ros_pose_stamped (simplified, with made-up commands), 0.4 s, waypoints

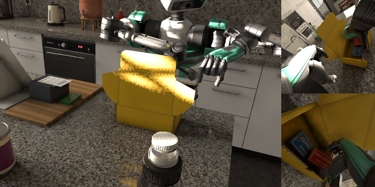R 522 -3 86, 4 -62 -79, 100 3 2, 66, tips 15 6 124, 21 87 126, 4 88 126, -13 88 122, -27 88 110. L 518 235 189, 19 -18 -97, -70 67 -26, 43, tips 15 -7 124, 15 -86 126, 6 -44 74, -10 -40 66, -21 -39 60. Base. Camera 1342 289 474, -86 -31 -40, -36 93 5
right_pose: {position: {x: 0.5217, y: -0.0027, z: 0.0860}, orientation: {x: 0.660, y: 0.677, z: -0.219, w: 0.242}}
right_gripper: {position: 0.0659}
right_thumb: {thumb_x: 0.0149, thumb_y: 0.0062, thumb_z: 0.1245}
right_index: {index_x: 0.0211, index_y: 0.0866, index_z: 0.1258}
right_middle: {middle_x: 0.0041, middle_y: 0.0876, middle_z: 0.1257}
right_ring: {ring_x: -0.0126, ring_y: 0.0877, ring_z: 0.1215}
right_little: {little_x: -0.0268, little_y: 0.0876, little_z: 0.1097}
left_pose: {position: {x: 0.5179, y: 0.2350, z: 0.1893}, orientation: {x: -0.388, y: 0.912, z: -0.121, w: 0.051}}
left_gripper: {position: 0.0433}
left_thumb: {thumb_x: 0.0152, thumb_y: -0.0067, thumb_z: 0.1242}
left_index: {index_x: 0.0152, index_y: -0.0862, index_z: 0.1256}
left_middle: {middle_x: 0.0060, middle_y: -0.0437, middle_z: 0.0741}
left_ring: {ring_x: -0.0099, ring_y: -0.0403, ring_z: 0.0658}
left_little: {little_x: -0.0209, little_y: -0.0389, little_z: 0.0600}
base: {forward: 0.0000, left: 0.0000, turn_left: 0.000}

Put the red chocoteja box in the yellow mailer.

right_pose: {position: {x: 0.5218, y: -0.0198, z: 0.0640}, orientation: {x: 0.660, y: 0.677, z: -0.218, w: 0.241}}
right_thumb: {thumb_x: 0.0150, thumb_y: 0.0063, thumb_z: 0.1245}
right_index: {index_x: 0.0211, index_y: 0.0868, index_z: 0.1258}
right_middle: {middle_x: 0.0041, middle_y: 0.0877, middle_z: 0.1259}
right_ring: {ring_x: -0.0126, ring_y: 0.0878, ring_z: 0.1215}
right_little: {little_x: -0.0271, little_y: 0.0894, little_z: 0.1096}
left_pose: {position: {x: 0.5182, y: 0.2337, z: 0.1890}, orientation: {x: -0.388, y: 0.912, z: -0.121, w: 0.051}}
left_gripper: {position: 0.0437}
left_thumb: {thumb_x: 0.0152, thumb_y: -0.0063, thumb_z: 0.1242}
left_index: {index_x: 0.0153, index_y: -0.0864, index_z: 0.1256}
left_middle: {middle_x: 0.0060, middle_y: -0.0437, middle_z: 0.0742}
left_ring: {ring_x: -0.0099, ring_y: -0.0404, ring_z: 0.0659}
left_little: {little_x: -0.0216, little_y: -0.0389, little_z: 0.0598}
base: {forward: 0.0000, left: -0.0001, turn_left: 0.000}
